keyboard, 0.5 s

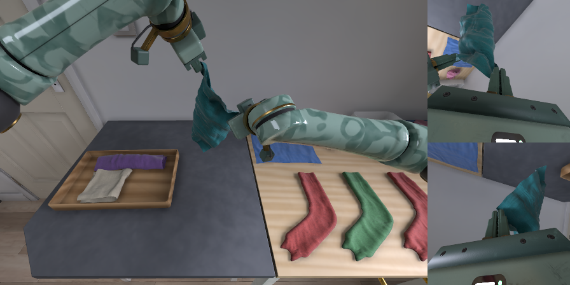R 79 280 420, -13 52 84, -86 36 -35, 2. L -43 145 446, 21 75 62, -48 -47 74, 2. Base. Head 0 42. Camera 501, 0 67 74, 100 0 0

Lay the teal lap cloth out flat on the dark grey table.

R> d12 r17 w8 k4 q7 l13 x2 L> a16 f11 w1 k2 e4 j6 z3
